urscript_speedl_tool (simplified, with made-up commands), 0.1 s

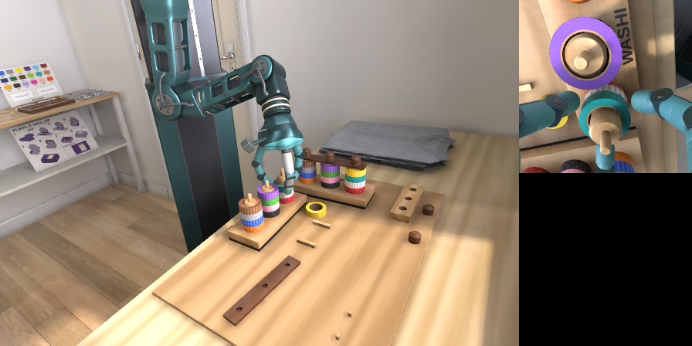R 20 357 655, 0 100 0, -22 0 97, 53, tips 0 -35 152, 30 18 152, -30 18 152. Base. Camera 436, -4 45 89, 100 10 0

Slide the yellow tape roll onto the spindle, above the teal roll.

speedl(in_tool([-0.020, -0.022, -0.120, 0.00, 0.00, -0.17]), a=5)
rq_move(159)
set_thumb([0.000, 0.000, 0.000])
set_index([0.000, 0.000, 0.000])
set_middle([0.000, 0.000, 0.000])
set_base([0.000, 0.000, 0.00])
